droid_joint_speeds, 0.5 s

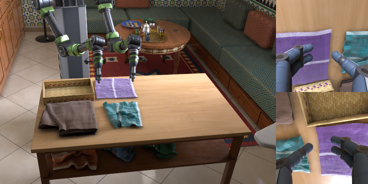R joints -28 34 87 -31 -81 -147, 678 -5 125, 16 -4 -99, -96 21 -16, 36, tips 0 -27 145, 12 26 147, -12 26 147. L joints 5 32 91 20 -77 161, 717 208 124, 15 -7 -99, 93 -32 16, 37, tips 0 28 145, 12 -27 147, -12 -26 147. Torso joints 512. Base. Camera 2268 -432 1036, -78 34 -52, 37 93 5

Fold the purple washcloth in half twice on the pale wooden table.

[0.09, 0.17, -0.53, 0.15, 0.15, 0.08, 0.71, 0.000, 0.000, 0.000, 0.000, 0.000, 0.000, 0.000, 0.000, 0.000, -0.07, 0.22, -0.62, -0.20, 0.19, 0.08, 0.71, 0.000, 0.000, 0.000, 0.000, 0.000, 0.000, 0.000, 0.000, 0.000, 0.000, 0.000, 0.000, 0.000]
